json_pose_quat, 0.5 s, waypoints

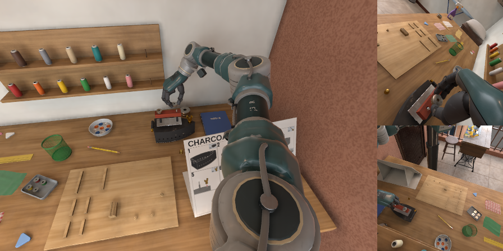R 469 -593 213, -1 0 -100, 61 79 -1, 18, tips 17 31 124, 24 64 125, 6 63 125, -10 43 56, -22 42 50. Base. Head -60 45. Camera 94 -78 704, 36 -61 -71, -86 -51 0
{"arm": {"position": [0.469, -0.593, 0.213], "rotation": [0.005, -0.324, -0.946, 0.003], "gripper": 0.018, "thumb": [0.017, 0.031, 0.124], "index": [0.024, 0.064, 0.125], "middle": [0.006, 0.063, 0.125], "ring": [-0.010, 0.043, 0.056], "little": [-0.022, 0.042, 0.050]}, "base": [0.000, 0.000, 0.000], "head": [-1.039, 0.779]}

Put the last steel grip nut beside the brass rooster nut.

{"arm": {"position": [0.466, -0.601, 0.213], "rotation": [0.004, -0.342, -0.940, 0.004], "gripper": 0.004, "thumb": [0.016, 0.039, 0.122], "index": [0.023, 0.060, 0.124], "middle": [0.007, 0.059, 0.123], "ring": [-0.010, 0.042, 0.056], "little": [-0.021, 0.041, 0.051]}, "base": [0.000, 0.000, -0.001], "head": [-1.027, 0.784]}
